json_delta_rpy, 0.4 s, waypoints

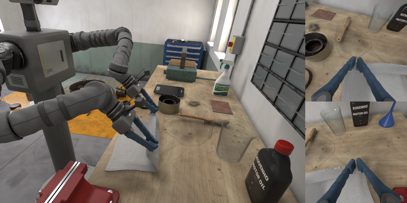R 710 -309 109, 71 9 -70, 12 -99 0, 3. L 666 -66 110, 71 6 -70, 9 -100 1, 5. Camera 780 -753 520, -16 87 -47, 98 21 6

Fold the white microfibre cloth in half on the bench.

{"right": {"position": {"x": -69.6, "y": -13.3, "z": -50.3}, "rotation": {"roll": 0.2, "pitch": -0.9, "yaw": 0.3}, "grip": 0.00}, "left": {"position": {"x": -69.7, "y": -12.9, "z": -50.6}, "rotation": {"roll": 0.1, "pitch": -0.4, "yaw": 0.4}, "grip": 0.05}}
